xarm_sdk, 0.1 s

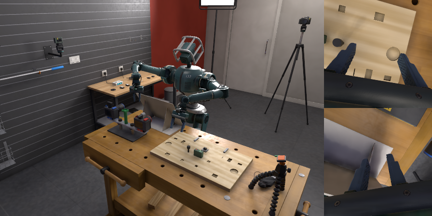R 502 -195 234, 0 -1 -100, 61 -79 0, 32. L 598 303 176, 41 1 -91, 4 -100 0, 78. Base. Camera 1753 1172 969, -69 -60 -40, -65 76 -1
right.set_servo_cartesian([501.5, -194.7, 234.3, 179.8, 0.3, 37.9])
right.set_gripper_position(247)
left.set_servo_cartesian([598.1, 303.0, 175.5, 179.8, -24.1, 2.3])
left.set_gripper_position(601)
base.move(0.0, 0.0, 0.0)

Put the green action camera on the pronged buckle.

right.set_servo_cartesian([501.8, -194.9, 234.2, 179.7, 0.2, 37.7])
left.set_servo_cartesian([593.7, 357.6, 158.1, 179.9, -24.1, 2.4])
base.move(0.0, 0.1, 0.0)
